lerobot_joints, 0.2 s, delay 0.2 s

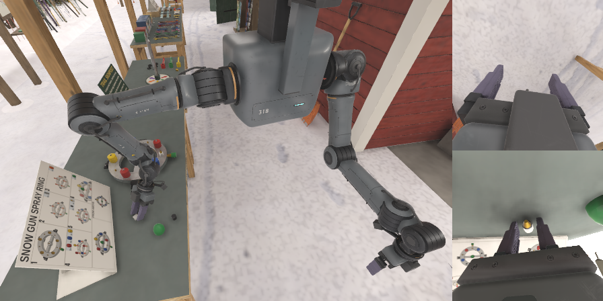R joints 125 84 126 113 51 -44 126, 72 -610 19, 34 -48 -81, 82 57 0, 36. L joints 20 -1 -6 82 4 -102 1, 542 206 48, 0 0 -100, 0 -100 0, 94. Torso joints 531. Base. Camera 641 -354 832, -70 18 -69, 28 96 -3
{"right_j1.pos": 124.8, "right_j2.pos": 84.0, "right_j3.pos": 125.7, "right_j4.pos": 112.7, "right_j5.pos": 50.7, "right_j6.pos": -43.6, "right_j7.pos": 126.3, "right_grip.pos": 38, "left_j1.pos": 19.7, "left_j2.pos": -1.1, "left_j3.pos": -5.7, "left_j4.pos": 81.9, "left_j5.pos": 4.5, "left_j6.pos": -101.6, "left_j7.pos": 1.4, "left_grip.pos": 100, "t1.pos": 530.5, "forward.pos": 0.0, "left.pos": 0.0, "turn_left.pos": 0.0}

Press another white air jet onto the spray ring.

{"right_j1.pos": 124.8, "right_j2.pos": 84.0, "right_j3.pos": 125.7, "right_j4.pos": 112.7, "right_j5.pos": 50.7, "right_j6.pos": -43.6, "right_j7.pos": 126.3, "right_grip.pos": 0, "left_j1.pos": 19.7, "left_j2.pos": -1.1, "left_j3.pos": -5.7, "left_j4.pos": 81.9, "left_j5.pos": 4.5, "left_j6.pos": -101.6, "left_j7.pos": 1.4, "left_grip.pos": 100, "t1.pos": 530.5, "forward.pos": -0.1, "left.pos": 0.0, "turn_left.pos": 0.0}
